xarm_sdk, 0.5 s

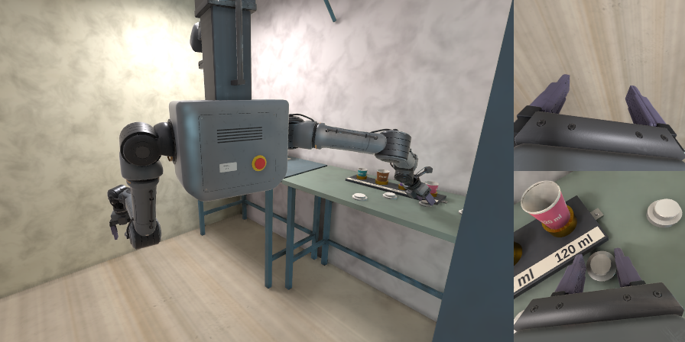R -89 -926 827, -13 -72 -68, -98 18 0, 49. L 501 332 676, 7 -6 -100, -19 -98 4, 94. Base. Camera -745 277 1299, 86 -43 -28, -45 -89 -1
right.set_servo_cartesian([-88.8, -925.8, 826.9, -179.9, -47.0, -100.7])
right.set_gripper_position(445)
left.set_servo_cartesian([500.5, 332.1, 676.5, 177.5, -4.6, -10.7])
left.set_gripper_position(850)
base.move(0.0, 0.0, 0.0)

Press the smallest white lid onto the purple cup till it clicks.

right.set_servo_cartesian([-89.1, -926.3, 827.0, -180.0, -47.1, -100.6])
right.set_gripper_position(271)
left.set_servo_cartesian([500.4, 332.0, 676.5, 177.5, -4.6, -10.7])
base.move(0.2, 0.1, 0.0)
